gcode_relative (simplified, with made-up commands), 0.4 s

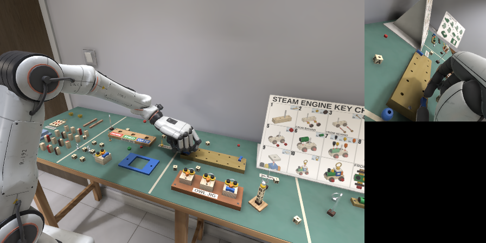R 552 -329 24, -6 -30 -95, -13 -94 31, 12, tips 25 43 154, 25 88 156, 9 64 89, -14 61 80, -31 59 72. Camera -124 -455 530, 87 19 -45, 23 -97 2

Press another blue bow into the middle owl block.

G91 G1 X-0.4 Y-0.7 Z3.3 A0.0 B0.0 C0.0 S17.3
M100 (thumb) 0.0 -2.5 -0.2
M100 (index) -0.1 1.8 0.2
